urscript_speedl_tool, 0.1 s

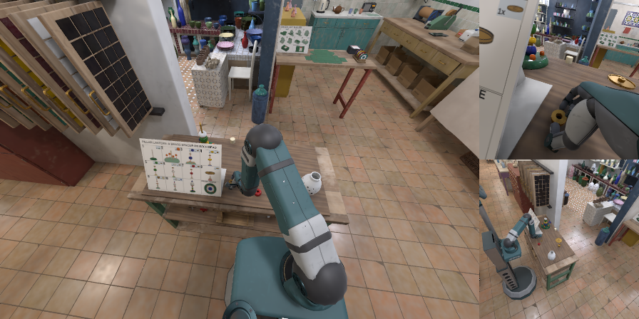R -52 832 483, -49 87 9, 17 0 98, 19, tips 17 23 106, 17 70 108, 6 43 74. Base. Head 7 52. Camera 847, 0 79 62, 100 0 0

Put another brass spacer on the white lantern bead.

speedl(in_tool([0.000, 0.000, 0.000, 0.00, 0.00, 0.00]), a=5)
rq_move(214)
set_thumb([0.000, 0.000, 0.000])
set_index([0.002, -0.018, 0.000])
set_middle([0.000, 0.000, 0.000])
set_base([0.000, 0.000, 0.00])
set_head([0.00, 0.00])
